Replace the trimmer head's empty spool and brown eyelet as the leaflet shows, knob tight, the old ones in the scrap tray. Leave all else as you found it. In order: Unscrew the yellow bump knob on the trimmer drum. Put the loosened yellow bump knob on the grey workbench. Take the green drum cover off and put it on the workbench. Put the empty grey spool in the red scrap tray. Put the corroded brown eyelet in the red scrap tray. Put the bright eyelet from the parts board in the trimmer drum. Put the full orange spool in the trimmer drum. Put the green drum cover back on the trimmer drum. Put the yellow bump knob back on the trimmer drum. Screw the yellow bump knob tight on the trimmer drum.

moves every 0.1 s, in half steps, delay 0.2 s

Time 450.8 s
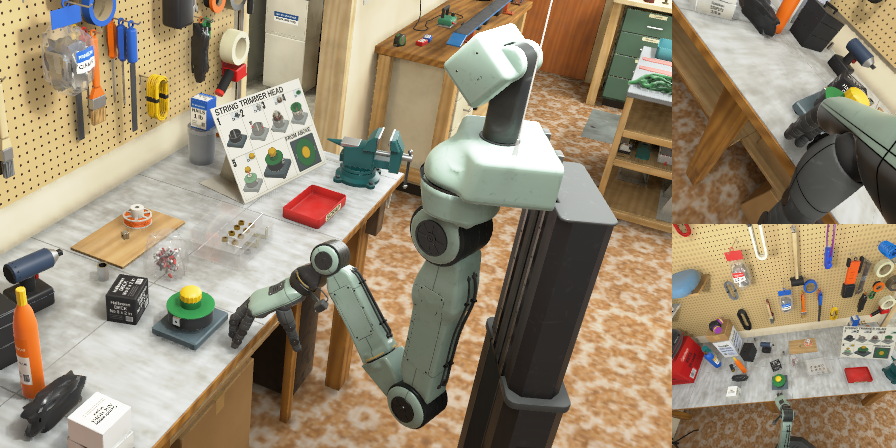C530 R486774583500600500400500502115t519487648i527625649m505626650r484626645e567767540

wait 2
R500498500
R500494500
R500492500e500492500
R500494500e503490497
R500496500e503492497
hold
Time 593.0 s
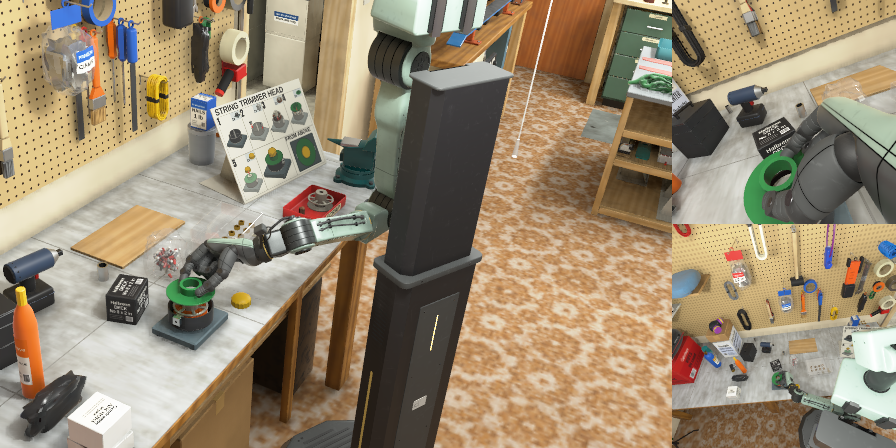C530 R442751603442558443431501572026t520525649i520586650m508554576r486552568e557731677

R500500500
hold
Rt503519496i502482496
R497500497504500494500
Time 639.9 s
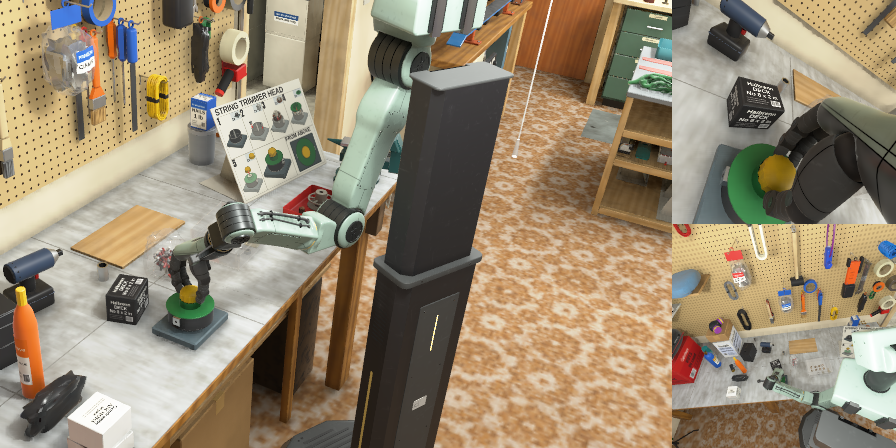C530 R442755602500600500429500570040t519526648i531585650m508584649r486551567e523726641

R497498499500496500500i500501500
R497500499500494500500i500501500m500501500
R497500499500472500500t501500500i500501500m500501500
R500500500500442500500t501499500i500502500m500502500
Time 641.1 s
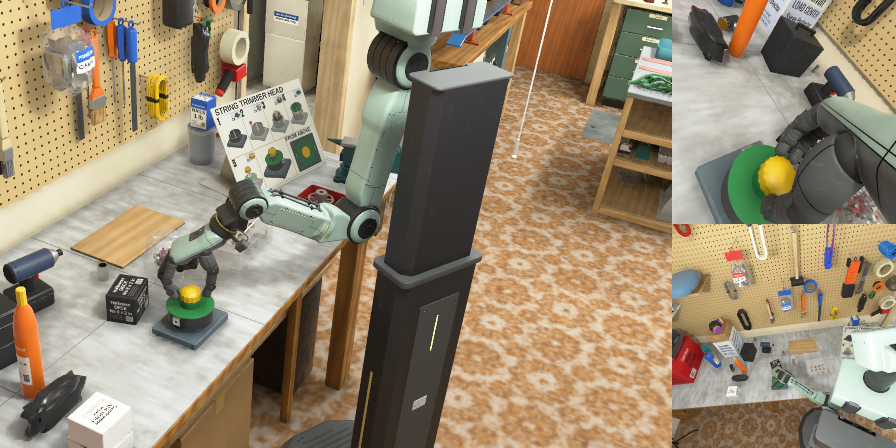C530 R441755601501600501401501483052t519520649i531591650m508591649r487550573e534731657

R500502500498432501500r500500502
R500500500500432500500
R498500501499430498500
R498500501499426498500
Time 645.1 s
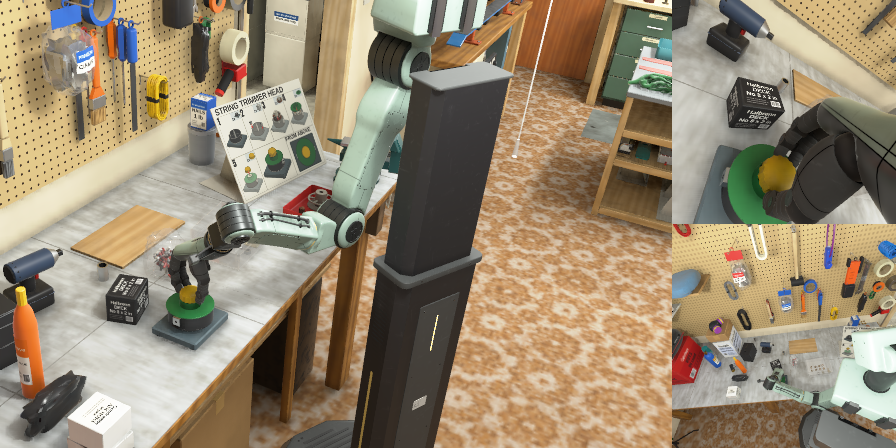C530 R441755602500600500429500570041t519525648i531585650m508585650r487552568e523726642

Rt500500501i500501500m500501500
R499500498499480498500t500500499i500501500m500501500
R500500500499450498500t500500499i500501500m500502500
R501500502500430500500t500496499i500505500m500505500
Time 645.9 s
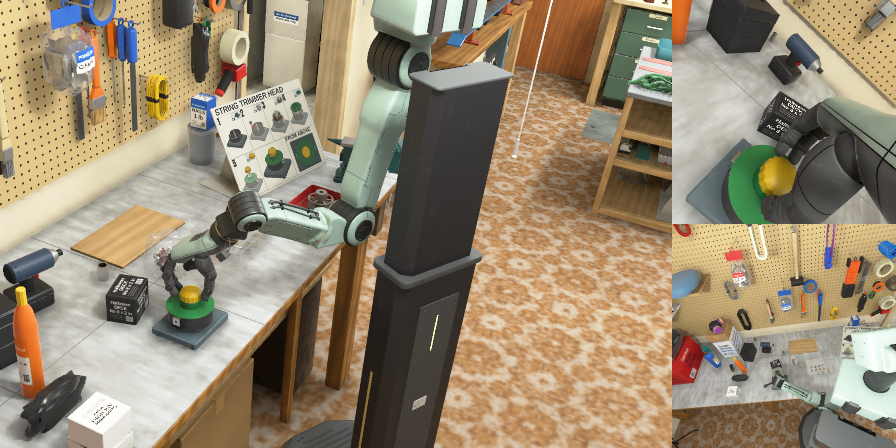C530 R441755602501600500402500522052t519520648i531591650m508591650r487550570e530729651

R500502500500430500500r500500504
R500500500498432501500t500501500r500500503
R503500501498432501500
R503500501497432499500
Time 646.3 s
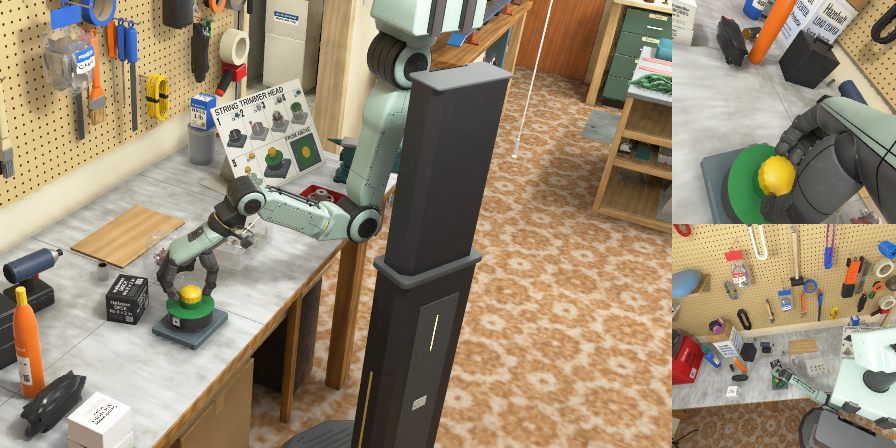C530 R441755601500600501405501468052t519520648i531591650m508591650r487549578e534731658

R500500500497432499500
R498500501500430500500
R498502501499428498500
R500500500499424498500
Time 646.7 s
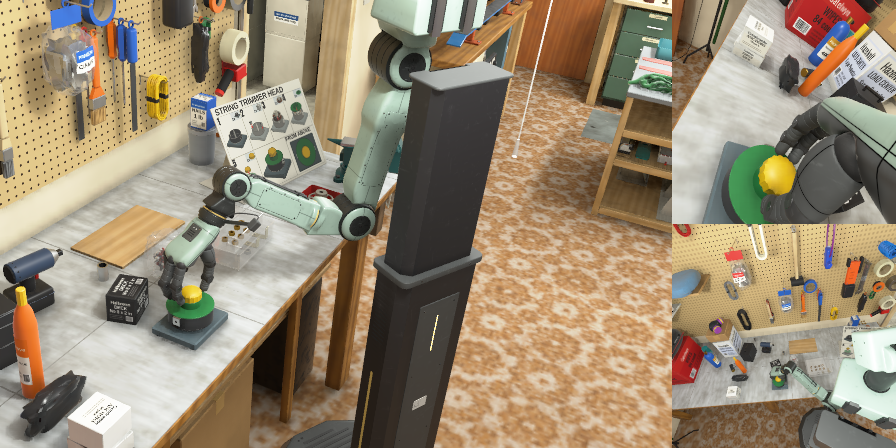C530 R441755601500600500434500425052t519520648i531591650m508591650r487548580e531730659

R501500502499422498500
R501500502499422498500
R500500500499422498500
R498498501501420497500
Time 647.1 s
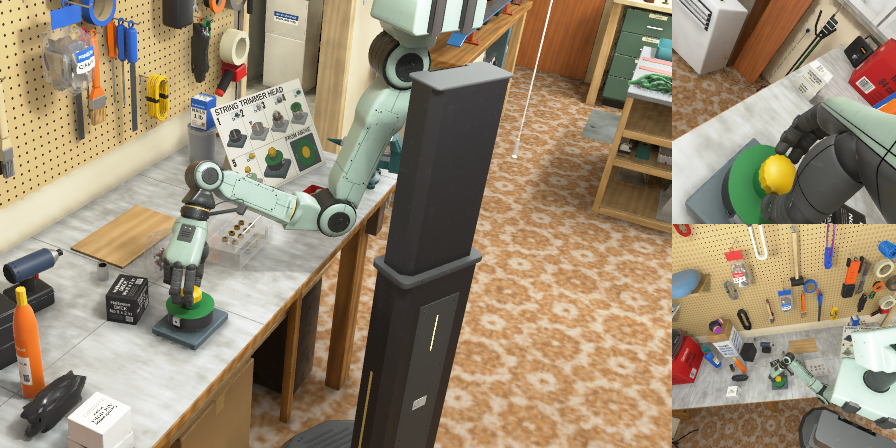C530 R441755602499600500486500401052t519520648i531591650m508591650r487548580e519727657

R500498500501434497500t500503500i500497500m501497500
R500498500499466498500t500505500i500495500m501495500
R501500502499488498500i500495500
Rt500504500i500495500m500495500
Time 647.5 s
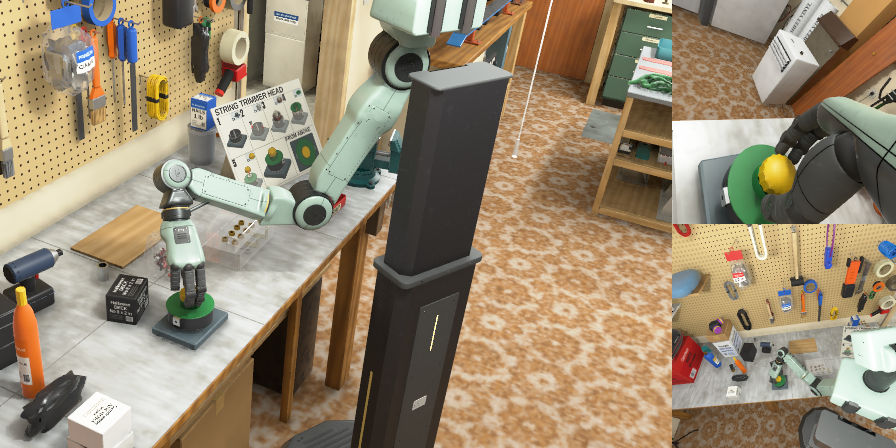C530 R441755601500600500537500407049t520522648i531590650m508590650r487548580e505721653

R503498501502512499500t500499500i499500500m499500500
R502500499502544499500t501510499i499495499m499496499r500500499
R500500500500568500500t502522495i499490498m499490497r500500496
R501500502498574501500t503531491i499485496m500486495
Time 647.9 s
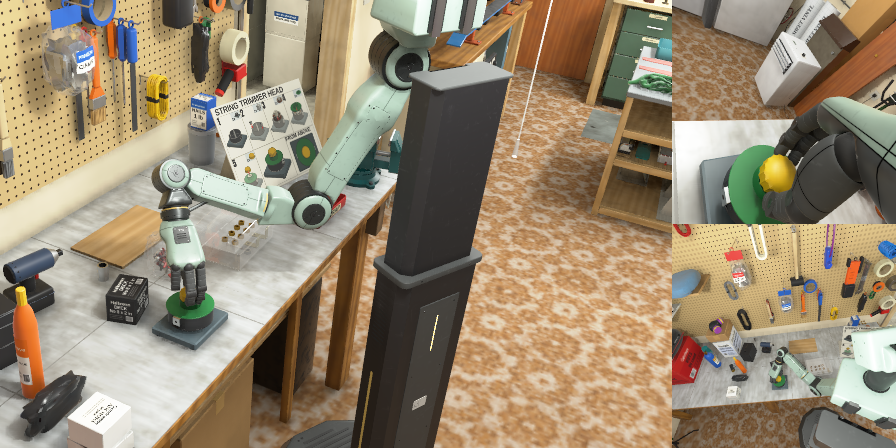C530 R441755601500600500531500405044t519524649i531587650m508587650r487548580e504721653

R500500500499574503500t503529492r500500496
R500498500501576502500i498484496m500485495r500500497
R499498498501574502500t503527493i498485497m499486496r500500497
R499498498501572502500t502525493i498486497m499487496r500501497
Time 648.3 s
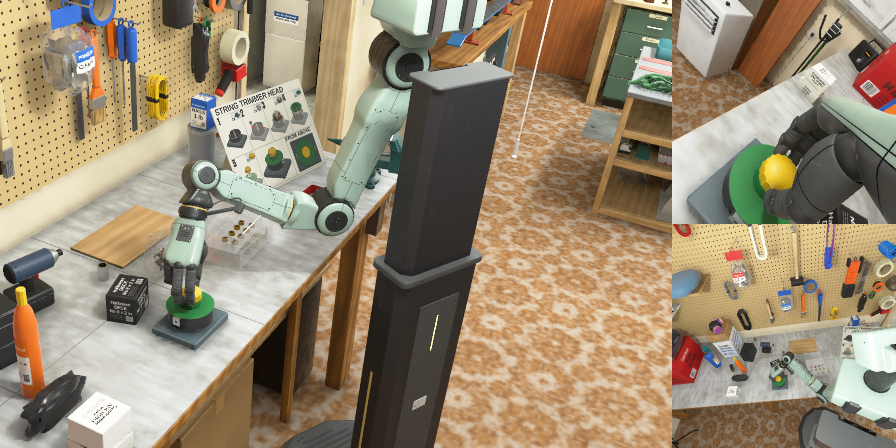C530 R441755602501600500475500403038t519528648i531585649m508585649r487548575e518727657

R500498500500572500500t502523494i498488498m500489497r500501497
R500498500500570500500t502521495i498490498m500491497r500501497
R500498500501568502500t502519496r500501497
R500498500501568502500t502518496i498491498m500492498
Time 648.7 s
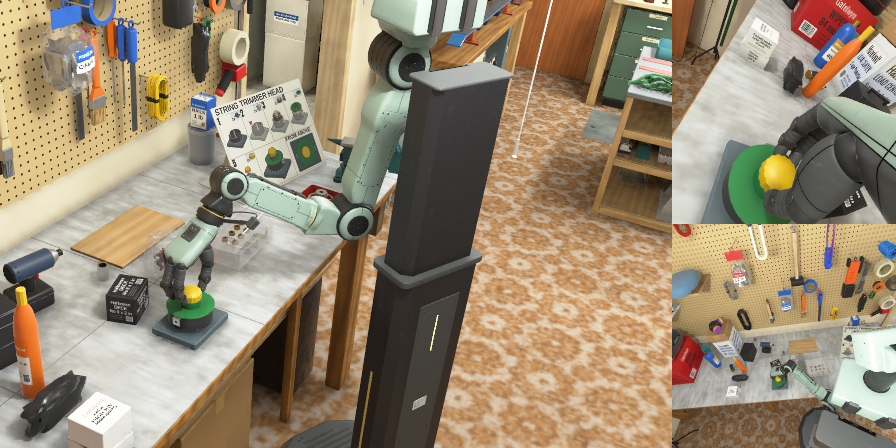C530 R441755602501600500427501431039t519527648i531585650m508584649r487549571e530730659

R500498500501568502500t502514497i499493498m500494498r500501498
R498498501500568500500t504512498i499494499m500495499r500502498
R498498501500568500500t506514498m499493498
R499498503502572499500t507516497i498493499m499492498r500501500
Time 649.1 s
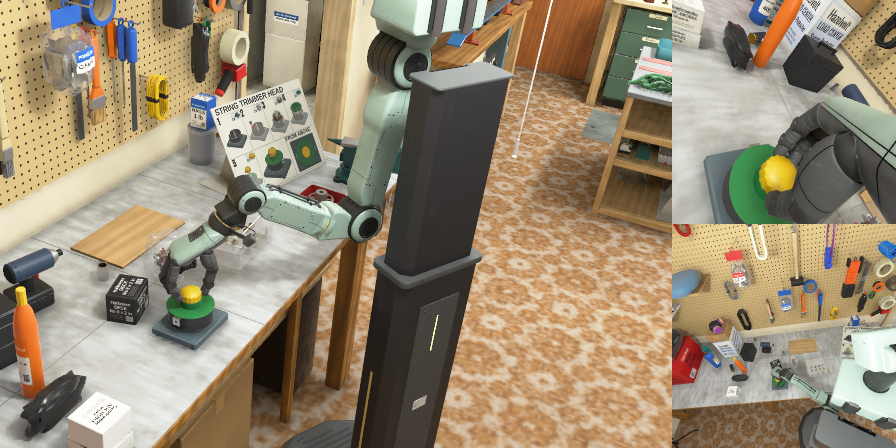C530 R441755601500600500403500476039t516526648i532584650m509585650r487551568e535731659

R499500503502576499500t508516497
R500500504502576499500
R500498500500576500500t511515498i498494499m499493498
R498498494502554499500t512513498m500497499
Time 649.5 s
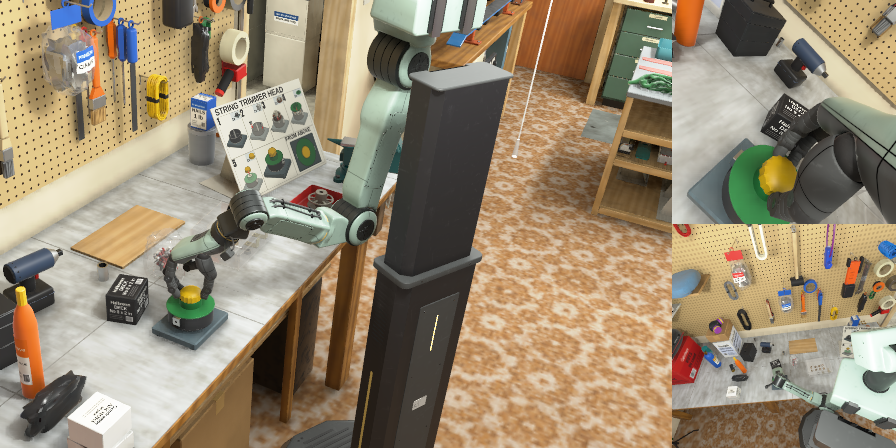C530 R441755602500600500405500530038t514526648i531584650m508583650r487552567e531730652

R495498491501524497500m500499499
R495498493t514510499i498495499m500499500
Rt514510499m500499500
hold
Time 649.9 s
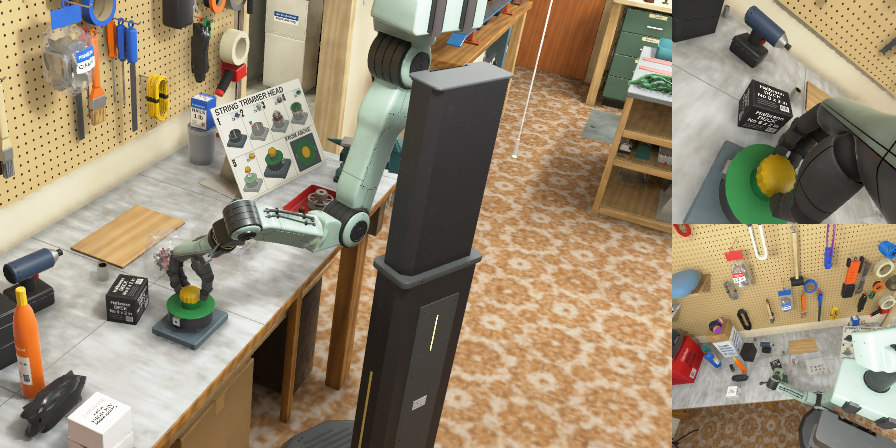C530 R442755602500600500418500558038t513526648i531584650m508582649r487552567e526727645

R496498495500516500500
R496498495500538500500i499494498
R496498495499534498500
R496498495499516498500t513512499m499497499
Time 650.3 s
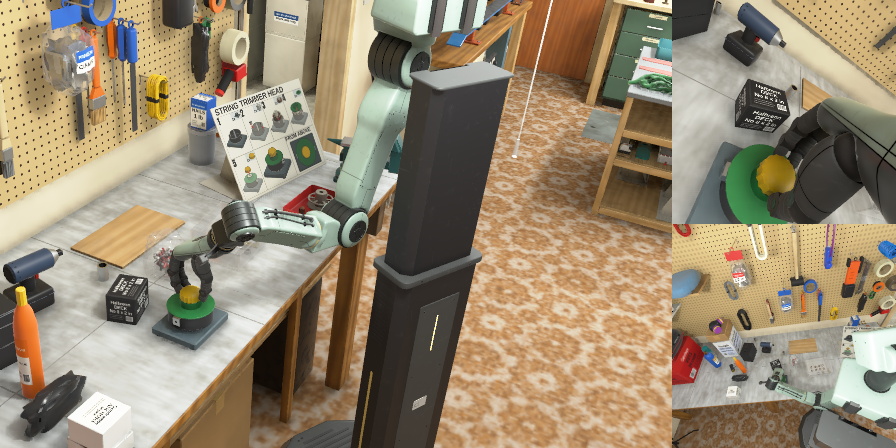C530 R442755602499600500424499565039t513526648i531585650m508583650r487552567e525727644

Rt515514498i498492498m499496498
Rt515515498i498492499
R493498492t512513498m500498500
Rt506506499i500496499m500499500
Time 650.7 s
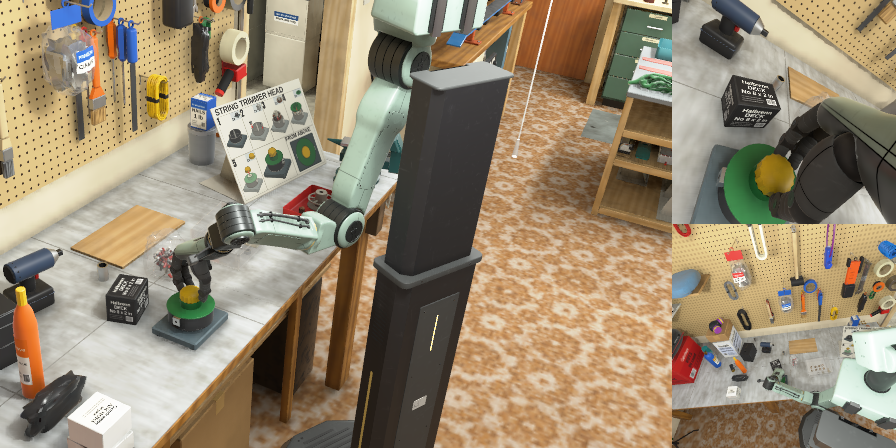C530 R442755603500600501431499573037t512527648i530585650m507581649r487552567e523725641

Rt500499500i501500499m500501500
Ri501501500
Rt502499500i500501500m500502500
Rt502500500i500501500m500502500
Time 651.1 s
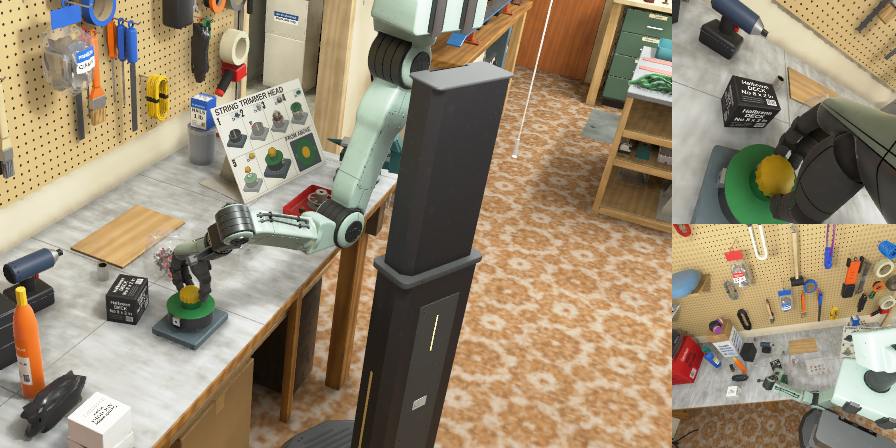C530 R442755602500600501432499573039t510525648i531586649m507582649r487552567e523725641

Rt502499500i500502500m500502500
Rt503495500i500505500m501506500r500499502
Rt507492500i500509500m501511500r500498506
Rt507491500i500510500m501513500r500499506
